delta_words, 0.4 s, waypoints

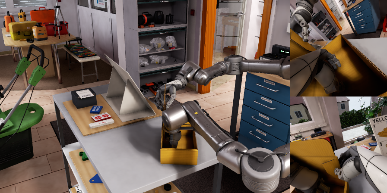R 80 540 1135, -10 69 -71, -99 0 14, 0, tips 18 47 131, 25 63 134, 6 65 134, -11 47 60. L 109 674 1013, -4 100 1, -6 1 -100, 50, tips 13 -17 133, 26 -83 135, 7 -84 135, -11 -44 66. Base. Camera 692, -1 39 92, 100 2 0

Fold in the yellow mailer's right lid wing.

R right 7 down 3 away 3 tipaway 0 close 1t500499500i500500499m500500499r500499500 L right 1 down 12 near 1 tipaway 1 open 1t500499501i500498500m500499500r500501502 B500500500
